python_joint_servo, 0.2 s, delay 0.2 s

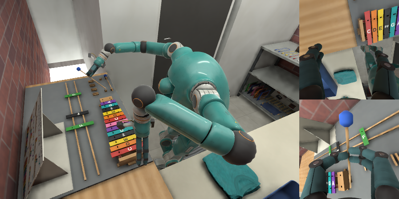R joints 58 66 -31 99 -103 48 -47, 631 -214 985, 62 51 -60, 13 -82 -56, 0, tips 0 -10 129, 12 7 131, -12 7 131. L joints 14 106 23 115 -66 101 -55, 339 402 1080, 0 0 -100, 0 -100 0, 126, tips 0 75 145, 12 -74 147, -12 -74 147. Torso joints 452. Base. Camera 396 797 1646, -14 -75 -65, -99 12 8
right.servo_j([1.004, 1.149, -0.541, 1.732, -1.792, 0.845, -0.819])
right.gripper.move(0.000)
right.move_thumb(0.000, -0.010, 0.129)
right.move_index(0.012, 0.007, 0.131)
right.move_middle(-0.012, 0.007, 0.131)
left.servo_j([0.253, 1.858, 0.401, 2.009, -1.157, 1.771, -0.955])
left.gripper.move(0.126)
left.move_thumb(0.000, 0.075, 0.145)
left.move_index(0.012, -0.074, 0.147)
left.move_middle(-0.012, -0.074, 0.147)
torso.move(0.452)
base.move(0.000, 0.000, 0.000)

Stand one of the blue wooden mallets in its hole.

right.servo_j([0.860, 1.148, -0.464, 1.894, -1.750, 0.553, -1.221])
right.move_thumb(0.000, -0.005, 0.126)
right.move_index(0.012, 0.003, 0.128)
right.move_middle(-0.012, 0.002, 0.128)
